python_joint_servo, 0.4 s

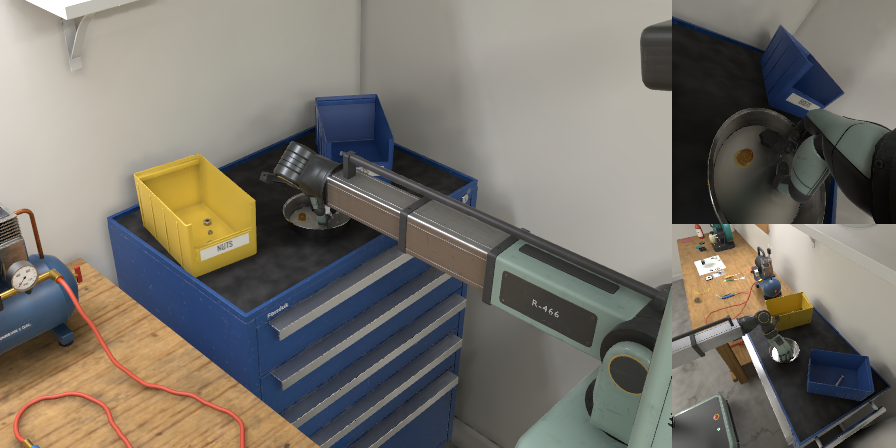R joints -2 90 155 155 -43 -83 74, 798 -102 13, -6 -13 -99, 33 -94 10, 5, tips 18 32 107, 18 61 108, 6 43 74, -10 40 66. Torso joints 655. Camera -259 928 973, 59 -59 -55, -70 -71 0
arm.servo_j([-0.032, 1.570, 0.155, 0.155, -0.746, -1.440, 1.283])
arm.gripper.move(0.005)
arm.move_thumb(0.018, 0.032, 0.107)
arm.move_index(0.018, 0.061, 0.108)
arm.move_middle(0.006, 0.043, 0.074)
arm.move_ring(-0.010, 0.040, 0.066)
torso.move(0.655)

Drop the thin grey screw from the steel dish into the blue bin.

arm.servo_j([-0.031, 1.565, 0.155, 0.155, -0.746, -1.436, 1.286])
arm.gripper.move(0.000)
arm.move_thumb(0.018, 0.037, 0.106)
arm.move_index(0.018, 0.057, 0.108)
